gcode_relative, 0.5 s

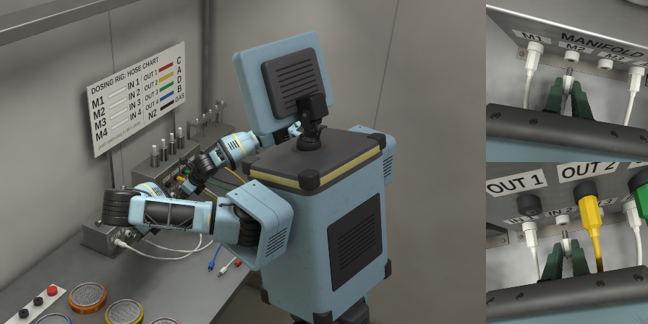R 598 11 54, 51 9 -85, 30 -95 8, 15. L 517 267 47, 47 14 -87, 29 -96 0, 15. Base. Camera -715 1054 1218, 60 -62 -51, -70 -71 4

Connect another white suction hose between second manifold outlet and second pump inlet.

T1 G91 G1 X16.2 Y3.0 Z-1.9 A-0.3 B0.4 C0.8 S0.0
T2 G91 G1 X19.9 Y7.4 Z-0.3 A0.0 B0.0 C0.0 S0.2
